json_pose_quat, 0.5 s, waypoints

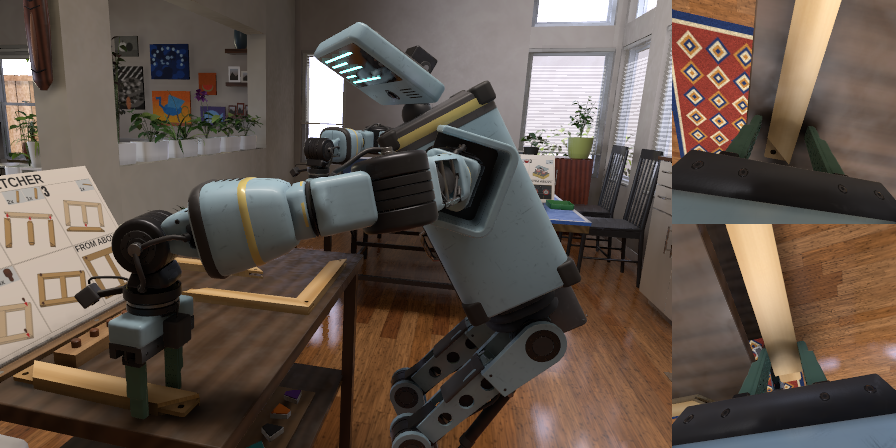R 399 -290 904, 1 0 -100, -14 -99 0, 37. L 480 617 839, 1 1 -100, -18 -98 -1, 60. Base. Camera 192 1168 1201, 10 -97 -21, -99 -11 3
{"right": {"position": [0.399, -0.290, 0.904], "rotation": [0.002, 0.998, -0.069, 0.005], "gripper": 0.037}, "left": {"position": [0.480, 0.617, 0.839], "rotation": [0.005, -0.996, 0.090, -0.004], "gripper": 0.060}, "base": [0.000, 0.000, 0.000]}

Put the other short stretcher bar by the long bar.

{"right": {"gripper": 0.000}, "left": {"position": [0.480, 0.617, 0.840], "gripper": 0.027}}
